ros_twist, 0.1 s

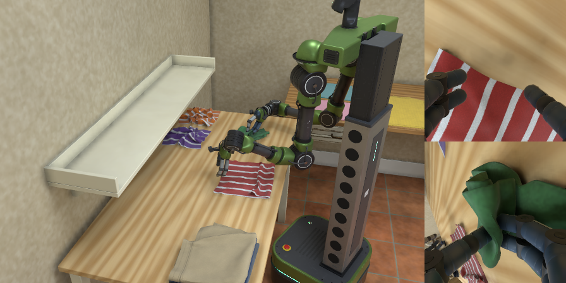R 521 22 46, 11 80 -59, -8 -58 -81, 2, tips 0 -10 143, 12 9 144, -12 10 145. L 375 454 81, 24 12 -96, 74 -67 11, 60, tips 0 39 146, 12 -37 147, -12 -38 147. Base. Camera -659 1669 1182, 57 -64 -51, -76 -65 -2

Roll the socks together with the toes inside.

right_twist: {linear: {x: 0.000, y: 0.013, z: -0.027}, angular: {x: -0.34, y: 0.05, z: 0.01}}
right_gripper: {position: 0.000}
right_thumb: {thumb_x: 0.000, thumb_y: 0.000, thumb_z: 0.000}
right_index: {index_x: 0.000, index_y: 0.000, index_z: 0.000}
right_middle: {middle_x: 0.000, middle_y: 0.000, middle_z: 0.000}
left_twist: {linear: {x: 0.000, y: 0.000, z: 0.000}, angular: {x: 0.00, y: 0.00, z: 0.00}}
left_gripper: {position: 0.060}
left_thumb: {thumb_x: 0.000, thumb_y: 0.000, thumb_z: 0.000}
left_index: {index_x: 0.000, index_y: 0.000, index_z: 0.000}
left_middle: {middle_x: 0.000, middle_y: 0.000, middle_z: 0.000}
cmd_vel: {linear: {x: 0.000, y: 0.000}, angular: {z: 0.00}}
